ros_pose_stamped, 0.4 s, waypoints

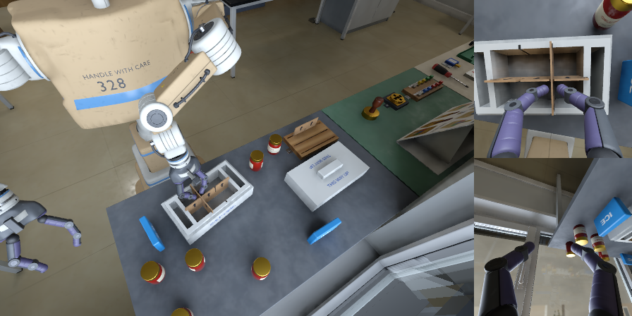R 440 -329 174, 55 15 -82, -26 96 0, 60, tips 0 -39 146, 0 38 146. L 413 23 83, 25 9 -96, 19 -98 -4, 12, tips 0 14 146, 0 -15 146. Base. Camera 750 -44 741, -49 31 -82, 51 86 2
right_pose: {position: {x: 0.4396, y: -0.3287, z: 0.1737}, orientation: {x: -0.127, y: 0.946, z: 0.040, w: 0.297}}
right_gripper: {position: 0.0599}
right_thumb: {thumb_x: 0.0000, thumb_y: -0.0386, thumb_z: 0.1458}
right_index: {index_x: 0.0000, index_y: 0.0379, index_z: 0.1465}
left_pose: {position: {x: 0.4130, y: 0.0229, z: 0.0831}, orientation: {x: -0.986, y: -0.093, z: -0.132, w: 0.031}}
left_gripper: {position: 0.0124}
left_thumb: {thumb_x: 0.0000, thumb_y: 0.0143, thumb_z: 0.1457}
left_index: {index_x: 0.0000, index_y: -0.0147, index_z: 0.1462}
base: {forward: 0.0000, left: 0.0000, turn_left: 0.000}

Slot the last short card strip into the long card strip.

right_pose: {position: {x: 0.4395, y: -0.3287, z: 0.1739}, orientation: {x: -0.127, y: 0.945, z: 0.039, w: 0.298}}
right_gripper: {position: 0.0601}
right_thumb: {thumb_x: 0.0000, thumb_y: -0.0388, thumb_z: 0.1459}
right_index: {index_x: 0.0000, index_y: 0.0382, index_z: 0.1465}
left_pose: {position: {x: 0.4057, y: 0.0727, z: 0.1228}, orientation: {x: -0.977, y: -0.162, z: -0.136, w: 0.040}}
left_gripper: {position: 0.0182}
left_thumb: {thumb_x: 0.0000, thumb_y: 0.0175, thumb_z: 0.1456}
left_index: {index_x: 0.0000, index_y: -0.0174, index_z: 0.1462}
base: {forward: 0.0001, left: 0.0000, turn_left: 0.000}
